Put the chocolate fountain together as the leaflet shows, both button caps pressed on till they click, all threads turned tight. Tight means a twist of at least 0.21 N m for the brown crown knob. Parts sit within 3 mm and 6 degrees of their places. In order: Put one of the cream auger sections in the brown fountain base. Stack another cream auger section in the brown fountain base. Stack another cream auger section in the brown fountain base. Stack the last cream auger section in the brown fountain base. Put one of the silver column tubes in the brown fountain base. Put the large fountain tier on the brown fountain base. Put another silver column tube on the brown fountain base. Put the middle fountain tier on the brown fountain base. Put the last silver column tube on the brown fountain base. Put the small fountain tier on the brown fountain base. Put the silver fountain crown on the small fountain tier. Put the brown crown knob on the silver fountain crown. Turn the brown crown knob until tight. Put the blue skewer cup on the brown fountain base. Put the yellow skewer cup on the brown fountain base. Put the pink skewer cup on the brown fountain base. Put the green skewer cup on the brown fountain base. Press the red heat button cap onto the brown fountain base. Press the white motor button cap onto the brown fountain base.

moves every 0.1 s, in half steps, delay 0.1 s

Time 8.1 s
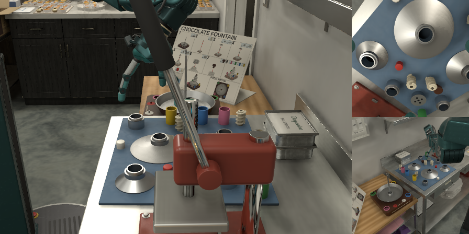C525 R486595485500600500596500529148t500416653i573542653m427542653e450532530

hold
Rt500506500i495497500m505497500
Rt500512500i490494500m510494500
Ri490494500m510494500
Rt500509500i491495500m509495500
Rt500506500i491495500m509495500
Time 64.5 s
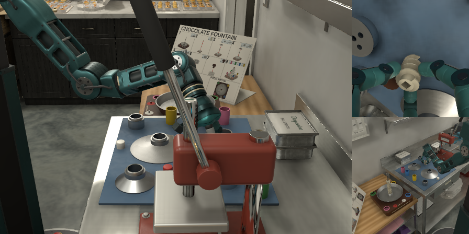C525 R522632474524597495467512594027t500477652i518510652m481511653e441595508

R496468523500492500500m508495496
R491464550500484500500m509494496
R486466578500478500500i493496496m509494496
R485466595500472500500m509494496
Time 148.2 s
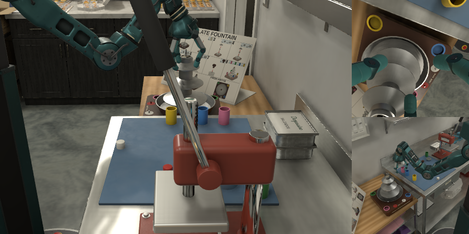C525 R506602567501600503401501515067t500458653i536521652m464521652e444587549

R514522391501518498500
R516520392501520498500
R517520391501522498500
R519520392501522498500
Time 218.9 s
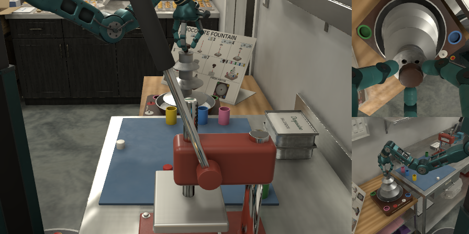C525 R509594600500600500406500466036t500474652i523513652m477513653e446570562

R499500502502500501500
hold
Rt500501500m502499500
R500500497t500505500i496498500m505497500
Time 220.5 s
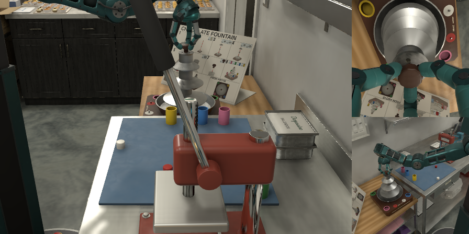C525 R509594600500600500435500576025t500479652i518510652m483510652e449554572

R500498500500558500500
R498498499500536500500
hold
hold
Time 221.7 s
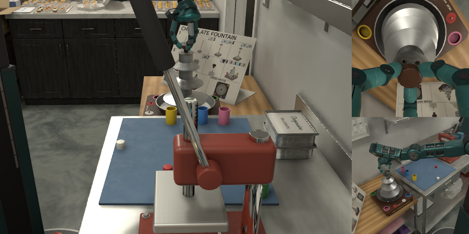C525 R509594600500600500469500595025t500479652i518510652m483510652e452539575

Rt500499500i501500500m499500500
R497498500500492500500t500499500i501501500m499501500
R497500500500468500500t500498500i502501500m499501500
R498500499500444500500t500498500i502501500m499501500
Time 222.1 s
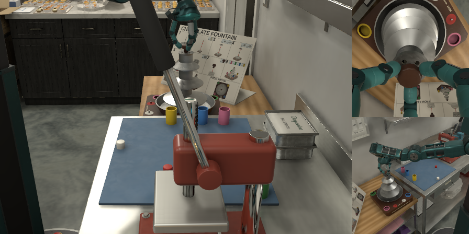C525 R509594600500600500460500592030t500476653i520511652m480511653e451544574

R498500499500430500500t500498499i502501500m498501499
R500500500500414500500
R500500500500398500500m498501500
R500500497500388500500
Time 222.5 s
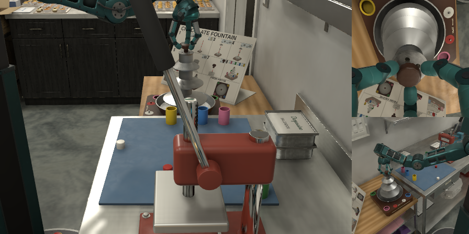C525 R508594600500600500420500561033t500474652i521512652m479512652e448556572

R500500497500386500500
R500500497500388500500i501501500m499501500
R501500498502394501500t500500501
R501500498503428500500i501501501
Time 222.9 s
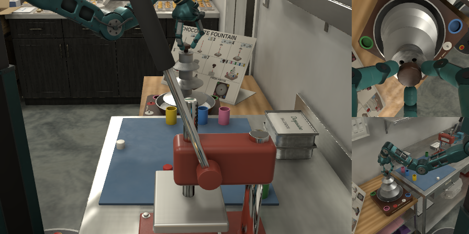C525 R508593600500600499403499475035t500474652i522513652m478513652e445569563

R501500498501470498500
hold
hold
hold
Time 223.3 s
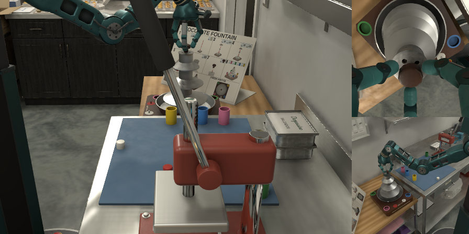C525 R509593600500600500407500462036t500474653i523513653m477513652e446570561

hold
Rt500499500
R501502498
hold
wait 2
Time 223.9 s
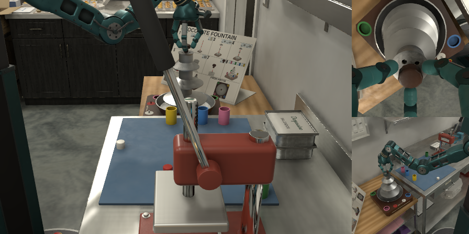C525 R509594600500600500407500463036t500473653i523513653m477513652e446570561

Rt500505500i495497500m504498500
hold
R500500500500502500500t500505500i495497500m504498500
R500500500500510500500t500506500i499499499m504498500
R500500500499548502500t500501499i498499499m501500500
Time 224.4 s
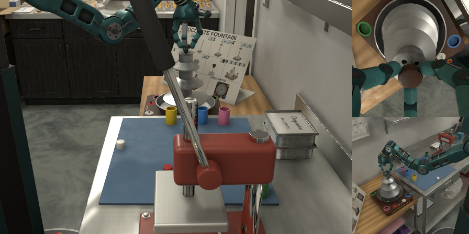C525 R509594600500600500407500464029t500477653i520511653m480511652e446570561

R497500500499586502500t500509496i488493494m510494495
R497500500500608500500t500516492i479488489m519489490
R499500502500612500500t500523488i472484482m526485483
R500498500498614499500i474485483m525486484
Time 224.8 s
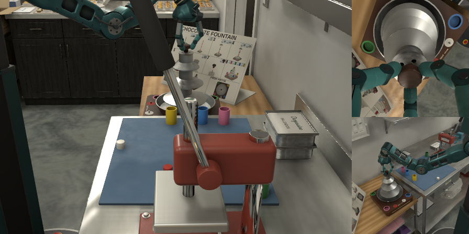C525 R509594600499600501403499524025t500478652i518510652m482510652e446564568

R500498500498610499500
R500498500498594499500
R500498500499576502500
R500498500500566500500
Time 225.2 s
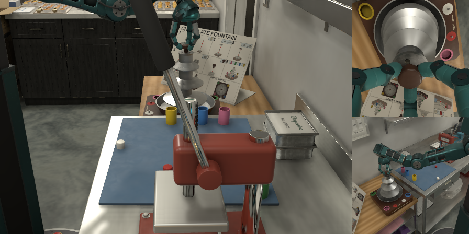C525 R509594600500600500438500579024t500479652i517510652m483510652e449553572

R500498500500550500500t500516493i481489490m517490491
R498498499500526500500t500515493i482489490
hold
hold
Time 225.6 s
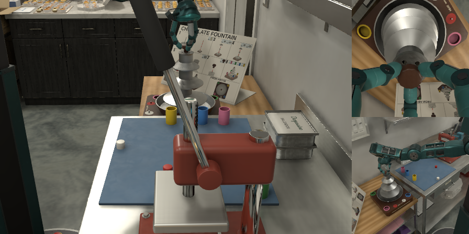C525 R509594600500600500469500595025t500478652i518510652m482510652e452539575

hold
hold
R498498499
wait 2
Rt500508497i491494496m509494496
Rt500499500i499500500m501500500
R498498499500498500500i501500500m499500500
R498498499500492500500t500499500i501501500m499501500
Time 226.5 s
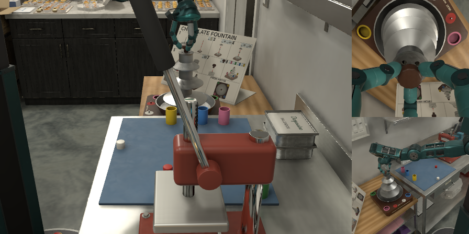C525 R509594600500600500469500595027t500477653i519511653m481511652e452540575

R500500500500468500500t500499499i502501499m499501499
R500500500500444500500t500497499i502501499m498501499
R498500499500428500500i502501500
R498500499500414500500t500498500i503501500m498501500
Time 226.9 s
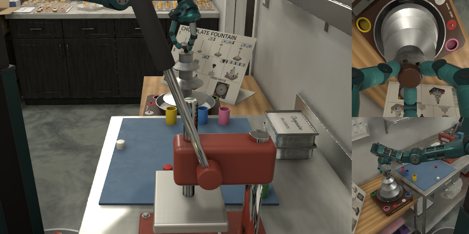C525 R509594600499600500450499586031t500475652i520512652m480512652e450548573

R498500499500398500500
R498500499500390500500m499501501
R500500497501388498500
R501500498501388498500
